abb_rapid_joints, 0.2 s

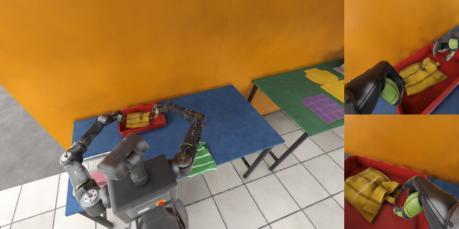R joints 87 48 -103 72 97 -29 37, 653 -250 853, 6 49 -87, 99 -11 1, 28, tips 15 17 124, 15 76 125, 6 44 74, -10 40 66, -21 39 59. L joints 80 24 -77 77 66 -48 40, 635 -3 931, 5 -35 -94, -92 34 -18, 0, tips 21 -44 80, 17 -48 124, 6 -43 75, -10 -41 66, -22 -39 60. Torso joints 351. Base. Camera -284 -29 1909, 62 -26 -74, -40 -92 -2
T_ROB_R: MoveAbsJ [86.6,48.1,-102.5,71.9,97.3,-28.5,36.7], vmax, fine, tool0;
T_ROB_R: g_MoveTo 27.8;
T_ROB_R: Set_thumb [15.0,16.9,124.0];
T_ROB_R: Set_index [15.4,76.0,125.1];
T_ROB_R: Set_middle [6.2,43.5,74.4];
T_ROB_R: Set_ring [-9.9,40.0,66.1];
T_ROB_R: Set_little [-21.2,38.7,59.4];
T_ROB_L: MoveAbsJ [80.0,23.8,-77.0,77.0,65.9,-47.7,40.2], vmax, fine, tool0;
T_ROB_L: g_MoveTo 0.0;
T_ROB_L: Set_thumb [21.3,-43.9,80.3];
T_ROB_L: Set_index [17.2,-47.5,124.4];
T_ROB_L: Set_middle [5.8,-43.2,74.6];
T_ROB_L: Set_ring [-10.4,-40.6,66.0];
T_ROB_L: Set_little [-22.4,-38.7,60.0];
Set_torso [351.3];
Set_base [0.0,0.0,0.0];

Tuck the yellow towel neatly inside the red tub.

T_ROB_R: MoveAbsJ [86.1,48.2,-102.0,71.4,98.5,-28.7,35.5], vmax, fine, tool0;
T_ROB_R: Set_thumb [15.1,16.9,124.0];
T_ROB_R: Set_index [15.4,76.0,125.0];
T_ROB_R: Set_middle [6.1,43.5,74.5];
T_ROB_R: Set_ring [-10.0,40.8,65.5];
T_ROB_R: Set_little [-21.3,38.5,59.4];
T_ROB_L: Set_thumb [21.4,-44.4,80.3];
T_ROB_L: Set_index [17.0,-47.4,124.5];
T_ROB_L: Set_middle [5.8,-43.3,75.2];
T_ROB_L: Set_ring [-10.4,-40.6,65.9];
T_ROB_L: Set_little [-22.3,-38.5,60.5];
